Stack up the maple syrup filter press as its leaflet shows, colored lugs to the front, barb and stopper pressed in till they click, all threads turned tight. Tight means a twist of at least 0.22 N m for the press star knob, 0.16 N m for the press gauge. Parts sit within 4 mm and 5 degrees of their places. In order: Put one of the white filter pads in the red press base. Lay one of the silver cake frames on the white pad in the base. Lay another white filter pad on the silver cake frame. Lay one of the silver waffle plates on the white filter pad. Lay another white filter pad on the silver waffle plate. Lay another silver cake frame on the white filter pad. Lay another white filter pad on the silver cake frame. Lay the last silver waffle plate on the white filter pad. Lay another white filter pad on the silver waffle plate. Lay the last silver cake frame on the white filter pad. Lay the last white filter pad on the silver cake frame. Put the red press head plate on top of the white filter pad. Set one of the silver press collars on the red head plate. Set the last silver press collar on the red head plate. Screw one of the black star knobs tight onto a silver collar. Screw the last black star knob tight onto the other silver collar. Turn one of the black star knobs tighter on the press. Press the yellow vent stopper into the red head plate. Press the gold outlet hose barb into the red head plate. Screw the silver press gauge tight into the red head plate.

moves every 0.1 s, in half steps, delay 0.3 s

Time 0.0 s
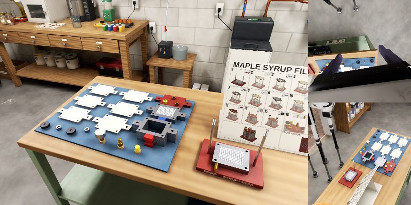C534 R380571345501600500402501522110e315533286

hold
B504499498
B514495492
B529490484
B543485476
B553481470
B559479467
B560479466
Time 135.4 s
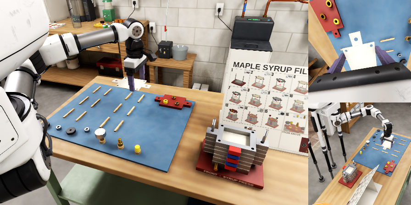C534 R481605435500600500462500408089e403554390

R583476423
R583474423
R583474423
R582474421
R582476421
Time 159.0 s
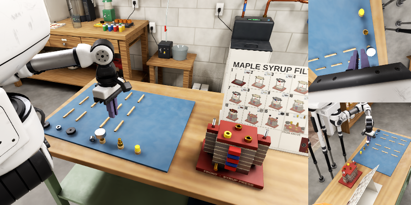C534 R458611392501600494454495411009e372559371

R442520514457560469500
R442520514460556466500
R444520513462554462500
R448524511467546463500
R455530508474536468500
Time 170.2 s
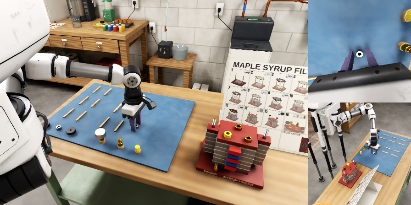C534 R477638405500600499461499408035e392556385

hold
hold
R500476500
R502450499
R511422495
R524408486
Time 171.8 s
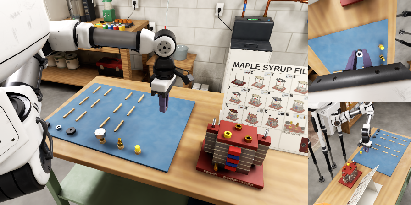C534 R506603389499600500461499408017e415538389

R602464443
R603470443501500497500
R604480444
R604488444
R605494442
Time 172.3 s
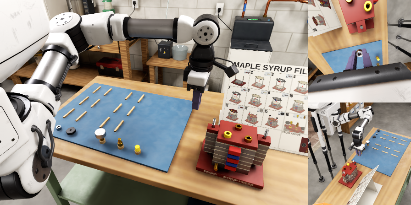C534 R531592376499600500461499408017e440536391

R605498442
R600500444
R593502449
R576506460
R559514470
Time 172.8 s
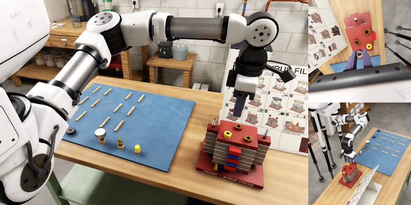C534 R557590361499600500461499408017e468535384

R538524482
R524528489
R511520495
hold
hold
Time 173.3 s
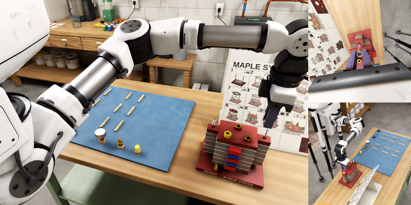C534 R573593353499600500461500408017e485538375

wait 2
R500504500
R500508500
R500510500
R500508500
R500508500
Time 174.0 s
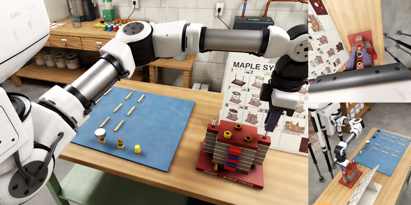C534 R574595352500600500461500408017e487540374

R500506500
R500504500
hold
hold
hold
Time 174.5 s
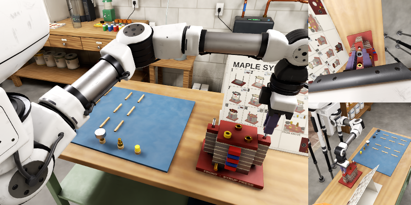C534 R574597352500600500461500408017e487541375

R500520500
R500538500
R501544502
R501530502
R500516500
hold
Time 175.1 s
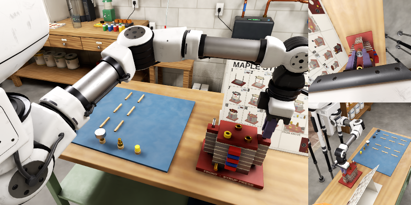C534 R574602352500600500461500408017e487543375

hold
hold
hold
R500504500
hold
hold
R500500500
hold
hold
hold
hold
R500500500500500500518
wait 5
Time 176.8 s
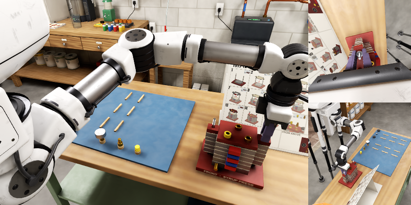C534 R574605352500600500461500408017e487544376

R500490500
R498470501
R486448504
R461434512
R431440522
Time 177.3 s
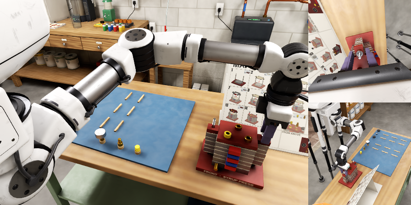C534 R574603352500600500461500408035e487543375

R406464531
R391488536
R385504537
R385508537e388510544
R384510535e389530541
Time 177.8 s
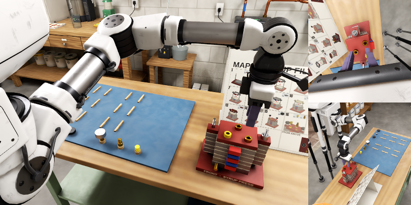C534 R559592357500600500461500408035e475536380

R383514537e387532533
R383516537e382522522
R385518537
R385520537
R385522537
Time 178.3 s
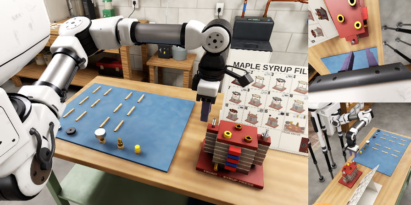C534 R530594366501600500461500408035e447539391

R385524537499498503500
R386524536e380510475
R386522536e379508464
R385522537
R384522535
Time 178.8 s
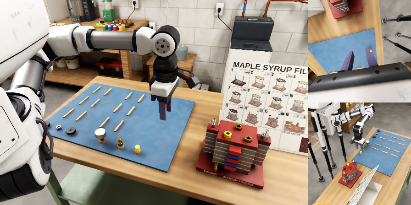C534 R501599375500600500462500408035e416543391

R386522536
R386522536
R386522534
R386522534
R386522534
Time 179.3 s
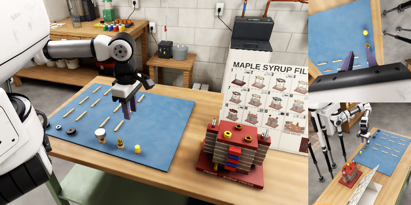C534 R473604384500600500462500408035e386548380

R386524536
R384524535499500503500
R384522535
R386522534
R386522534
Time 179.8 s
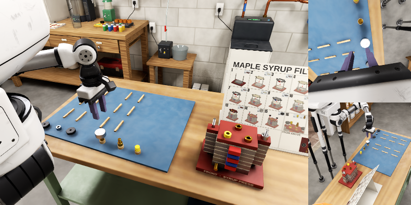C534 R445610393501600500462500408035e363556360

R386522534
R386522534
R392526533
R402532531
R422540523
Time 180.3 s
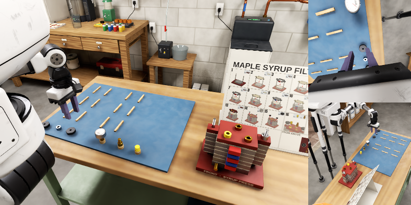C534 R416615401500600500462500408035e351561341

R451540514
R477532507e497522493
R493516503
hold
hold
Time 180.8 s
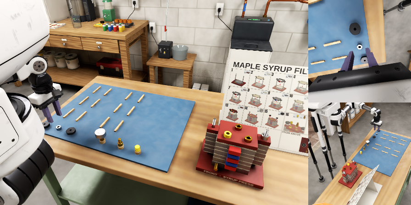C534 R396624407500600500462500408035e348566332

R502500499
hold
hold
hold
hold
hold
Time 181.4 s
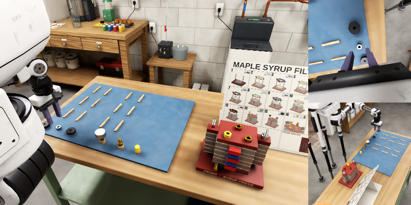C534 R396625408500600500462500408035e348568332

R500520500
R500538500
R500548500
R501542502
R500538500
R500534500
R500520500
R500508500
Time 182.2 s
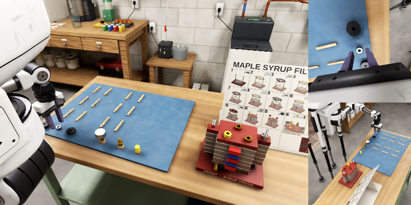C534 R396634408500600500462500408035e348573332

hold
hold
R500500500500500500473
hold
hold
hold
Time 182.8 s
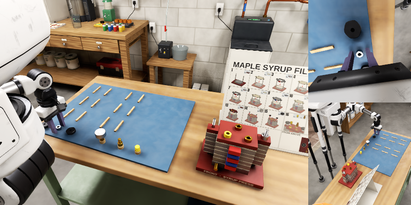C534 R396638408500600500462500408035e348574332

hold
hold
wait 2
R500476500
R502450499
R512422497
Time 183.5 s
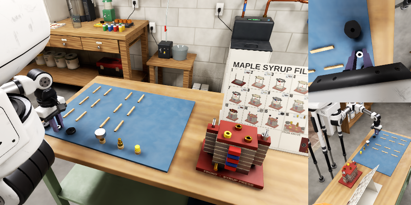C534 R396638408500600500462500408019e348574332

R530410493
R561416484e507464525
R586434477
R604452471
R610464470
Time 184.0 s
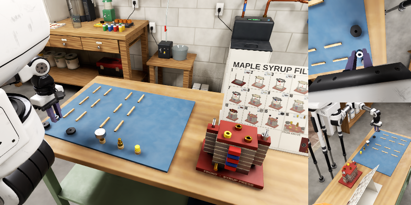C534 R400622407500600501462500408019e348567332

R613464469
R613464469
R613464467
R613466469
R612466470
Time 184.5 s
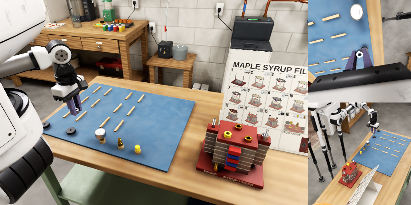C534 R426611399499600500462500408019e353560345

R612466470501500497500
R613464469
R613464469
R613464467
R611466468
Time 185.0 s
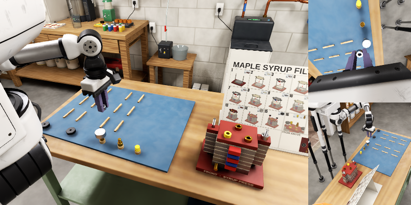C534 R454602391499600500462500408019e366551364

R613468467
R613472469
R615476468
R615482468e611472530
R616486465
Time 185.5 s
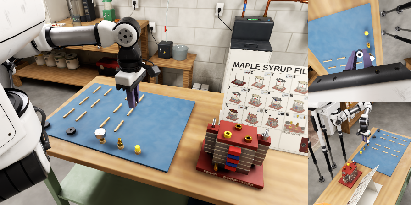C534 R482593383499600500462500408019e390542381

R616490465
R616492465
R614500466501500497500e619522519
R609502469e615534514
R602504472e607522503
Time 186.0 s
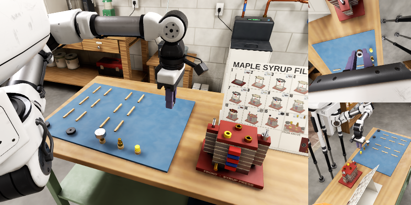C534 R511590375499600500462499407019e420535389

R584506476e584502491
R564512481
R541522489
R526528494
R512522497
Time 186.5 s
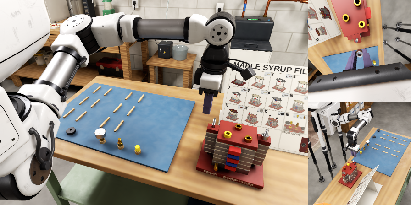C534 R536590367499600500462500408019e448538390

hold
hold
hold
hold
R500504500
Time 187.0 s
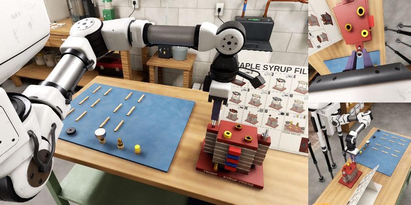C534 R541595366500600500462500408019e454540390

R500508500
R500510500
R500508500
R500506500
R500506500
hold
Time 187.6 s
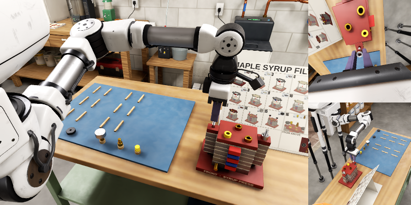C534 R541596366500600500462500408019e454540390

hold
hold
R500520500
R500538500
R500542500
R500530500
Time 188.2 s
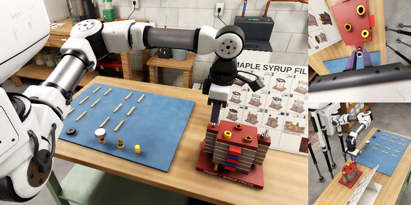C534 R541597366500600500462500408019e454541390

R500516500
hold
hold
hold
R500500500500500500535
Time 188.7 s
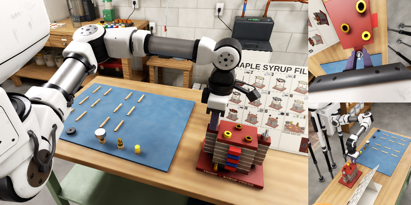C534 R541605366500600500462500408019e454544391

hold
hold
hold
hold
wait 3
R500488500
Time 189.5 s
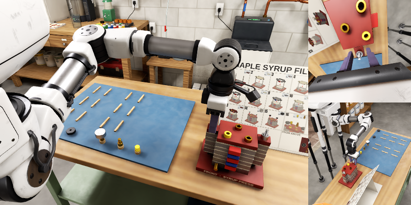C534 R541605366500600500462500408047e454545391

R500466500
R488442503500492500500
R468430508500476500500
R438440518500458500500
R410466525500444500500
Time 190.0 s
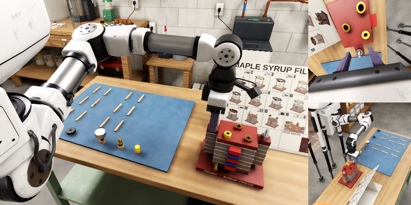C534 R541601366500600500462500407054e454543391

R390492530498438501500e385486503
R382506531498434501500e380520508
R383510533500434500500e377524501
R385514532500434500500e377514487
R385516532500434500500
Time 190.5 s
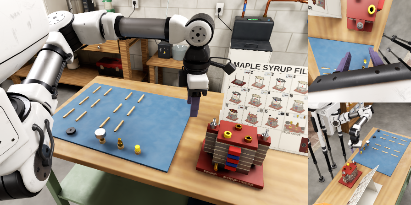C534 R521591371500600500503500400054e436535390

R384522530498434501500
R385526532498434501500
R385528532500434500500
R387530531500434500500
R386532529501434502500
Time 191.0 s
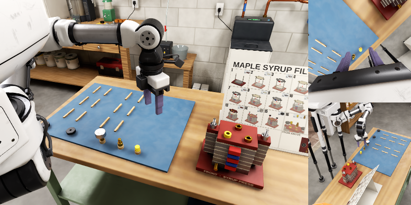C534 R492595379501600500558499418054e405538386

R387534531501436502500
R387532531501436502500
R386532529500434500500
R387532529500434500500
R387534529500434500500e437516422
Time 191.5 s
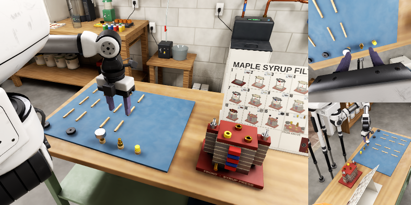C534 R461604388500600500595500468054e373540367

R387532531500436500500e444516423
R387532531500436500500e452514425
R386532529501434502500e461510430
R394538528501444502500
R404544525501462502500
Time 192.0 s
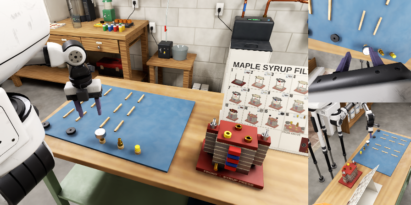C534 R435611395501600500598499519054e359543350

R425546520500482500500
R454544511
R480532505501500502500
R495516503
hold
